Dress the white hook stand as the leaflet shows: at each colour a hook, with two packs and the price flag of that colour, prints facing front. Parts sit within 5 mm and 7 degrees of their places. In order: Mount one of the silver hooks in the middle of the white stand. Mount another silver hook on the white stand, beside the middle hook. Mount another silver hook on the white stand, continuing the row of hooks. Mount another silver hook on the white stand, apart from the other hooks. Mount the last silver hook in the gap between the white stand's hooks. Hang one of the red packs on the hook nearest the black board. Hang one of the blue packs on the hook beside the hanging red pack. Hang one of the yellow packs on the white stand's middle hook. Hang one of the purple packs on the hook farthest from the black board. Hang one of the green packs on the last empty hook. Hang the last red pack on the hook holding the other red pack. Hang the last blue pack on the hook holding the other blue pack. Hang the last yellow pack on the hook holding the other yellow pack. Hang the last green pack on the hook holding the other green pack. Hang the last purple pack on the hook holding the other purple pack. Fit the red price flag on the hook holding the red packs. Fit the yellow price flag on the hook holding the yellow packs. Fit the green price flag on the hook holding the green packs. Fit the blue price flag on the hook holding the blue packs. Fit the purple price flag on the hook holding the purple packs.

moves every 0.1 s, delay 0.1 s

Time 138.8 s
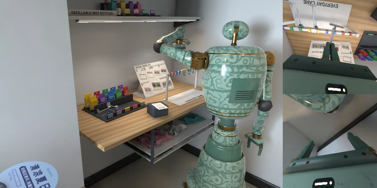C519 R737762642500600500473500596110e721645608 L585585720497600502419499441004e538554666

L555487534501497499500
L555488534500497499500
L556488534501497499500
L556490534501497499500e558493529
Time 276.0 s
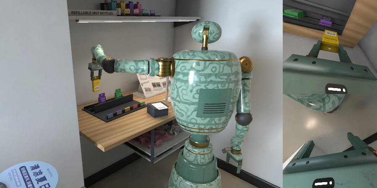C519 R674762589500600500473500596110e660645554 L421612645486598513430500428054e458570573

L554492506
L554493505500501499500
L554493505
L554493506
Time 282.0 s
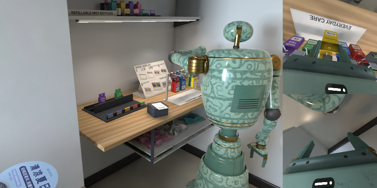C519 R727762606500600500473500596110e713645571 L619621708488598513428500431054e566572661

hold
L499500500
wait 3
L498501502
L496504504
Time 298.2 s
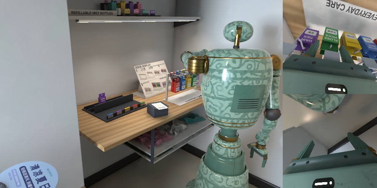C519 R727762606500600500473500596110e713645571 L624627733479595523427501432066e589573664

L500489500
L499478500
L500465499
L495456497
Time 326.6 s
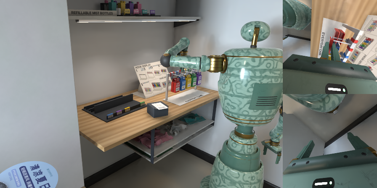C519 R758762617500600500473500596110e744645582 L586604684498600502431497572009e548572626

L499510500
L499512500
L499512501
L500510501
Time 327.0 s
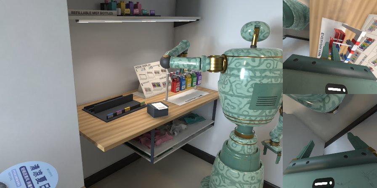C519 R758762617500600500473500596110e744645582 L585608684497600504431496573009e548574625

L500507500500501499500
L500504500
L500501500500500500500
hold
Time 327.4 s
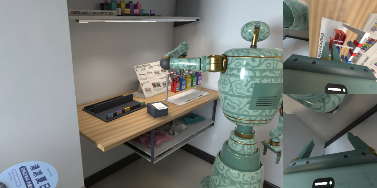C519 R758762617500600500473500596110e744645582 L585612685498600504432496573009e548576624

hold
L500500500500500500515
hold
hold
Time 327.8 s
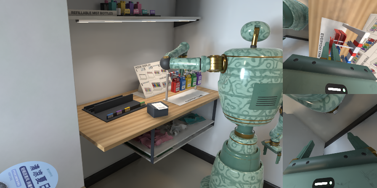C519 R758762617500600500473500596110e744645582 L585612685498600503432496573016e548576624

hold
L500499499
L500494499
L500487500
L498479498
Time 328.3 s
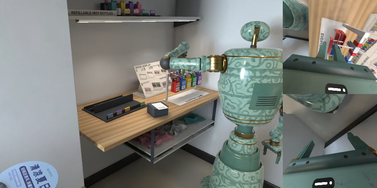C519 R758762617500600500473500596110e744645582 L585612684498600503432496573024e548575624

L495475495
L486482486
L477494477499499500500
L470507470
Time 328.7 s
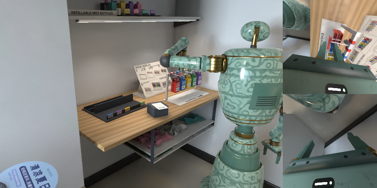C519 R758762617500600500473500596110e744645582 L582603682498600504432496573024e547571622

L468516468
L469519469499500499500
L472518472
L479514479
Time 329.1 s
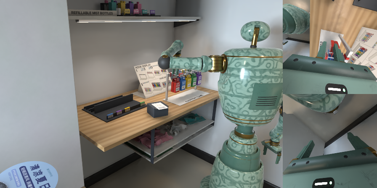C519 R758762617500600500473500596110e744645582 L569608669498600502431497572024e543571603

L487509486
L494504494
hold
L500500500500499500500
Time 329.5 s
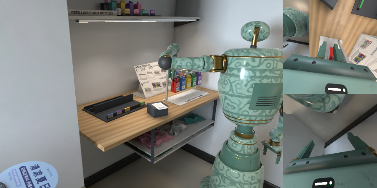C519 R758762617500600500473500596110e744645582 L563613663499600502431498573024e543569593

hold
hold
hold
L500500500 B504504500
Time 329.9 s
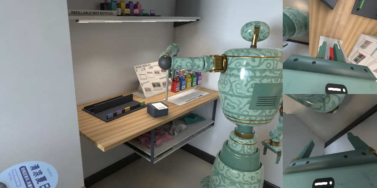C519 R758762617500600500473500596110e744645582 L562613663499600502431498572024e543569593

B511511500
B519519500
B525526501
B529530501
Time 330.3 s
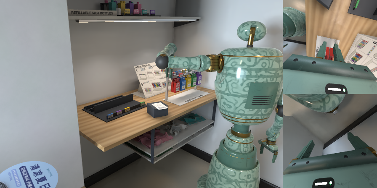C519 R752762622500600500473500596110e740645586 L556613668499600502431497572024e538569597

B531532500
B532532500
B530531501
B525526501
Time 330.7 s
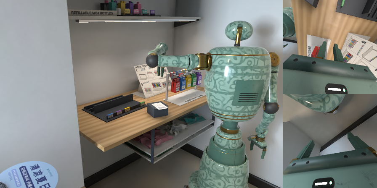C519 R739762632500600500473500596110e725645597 L543613678499600502430498572024e523569608

B519520500
B512512500
hold
hold
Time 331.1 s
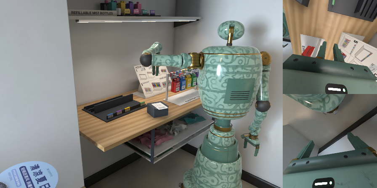C519 R729762640500600500473500596110e716645605 L533613686499600502430498572024e514569616

hold
hold
hold
hold
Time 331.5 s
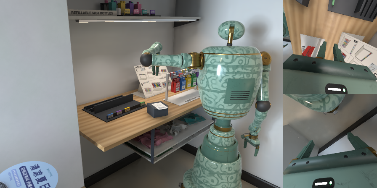C519 R729762640500600500473500596110e716645605 L533613686499600502430498572024e514569616

hold
L496503495
L491507490
L483514480
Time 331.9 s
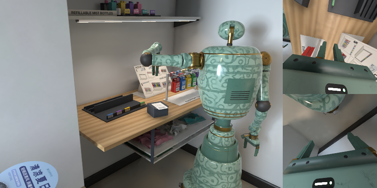C519 R729762640500600500473500596110e716645605 L532614684499600502430498572024e514568615

L476519472
L471523466500499500500
L468526463
L467527462e512496465
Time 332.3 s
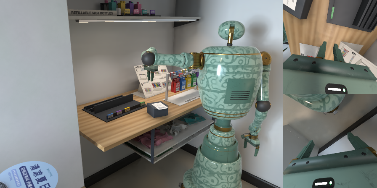C519 R729762640500600500473500596110e716645605 L523621674499600502430498571024e516565601

L467526462499500500500e511500470
L467526463
L467527463500499500500
L467527462500499500500
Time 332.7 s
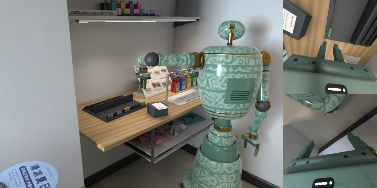C519 R729762640500600500473500596110e716644605 L507635657500600501430499571024e521563588

L468526462e508505485
L468526463e507509487
L467526463499499500500e504510492
L468525464e503509494
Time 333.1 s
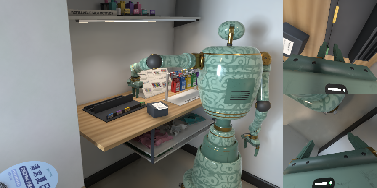C519 R729762640500600500473500596110e716645605 L493647641500600501429499571024e524565581

L472523468e502509496
L479517476
L487510485
L494504493
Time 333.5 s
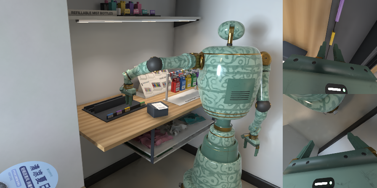C519 R729762640500600500473500596110e716645605 L482656628500600500429500570024e525569579

L498501498
L499500500
hold
hold
hold
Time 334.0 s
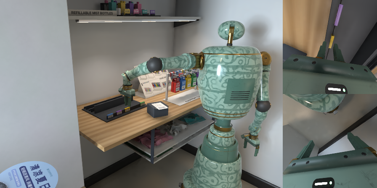C519 R729762640500600500473500596110e716645605 L480656627500600500429500570024e525570579

hold
hold
L500499501
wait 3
L499503500
L498506500
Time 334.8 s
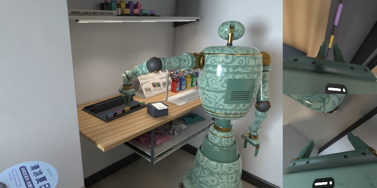C519 R729762640500600500473500596110e716645605 L480656628500600500429500570024e525570579

L497510501500499499500
L497514500
L498514501
L499510500
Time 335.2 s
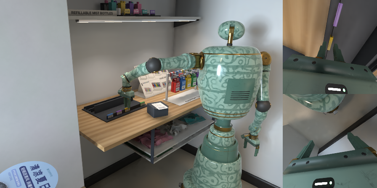C519 R729762640500600500473500596110e716645605 L479661628501600500428501569024e523571582

L500506500
hold
hold
hold
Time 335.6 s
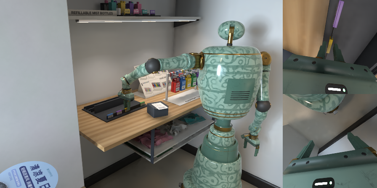C519 R729762640500600500473500596110e716645605 L479664628501600500428501569024e523572583

L500500499500500500476
hold
L500500500
hold
